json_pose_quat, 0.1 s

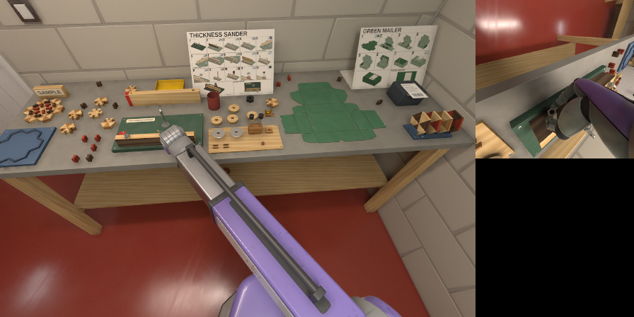R 519 610 45, 84 -1 -54, -34 76 -55, 0, tips 16 34 121, 16 63 122, 6 33 78, -8 29 70, -17 31 62. Base. Camera 26 198 729, 57 20 -80, 33 -94 0
{"arm": {"position": [0.519, 0.610, 0.045], "rotation": [0.448, -0.301, 0.824, -0.171], "gripper": 0.000, "thumb": [0.016, 0.034, 0.121], "index": [0.016, 0.063, 0.122], "middle": [0.006, 0.033, 0.078], "ring": [-0.008, 0.029, 0.070], "little": [-0.017, 0.031, 0.062]}, "base": [0.000, 0.000, 0.000]}

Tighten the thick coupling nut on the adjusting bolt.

{"arm": {"position": [0.519, 0.609, 0.046], "rotation": [0.448, -0.286, 0.836, -0.137], "thumb": [0.016, 0.039, 0.119], "index": [0.016, 0.058, 0.121], "middle": [0.007, 0.033, 0.075], "ring": [-0.008, 0.029, 0.068], "little": [-0.016, 0.031, 0.061]}}
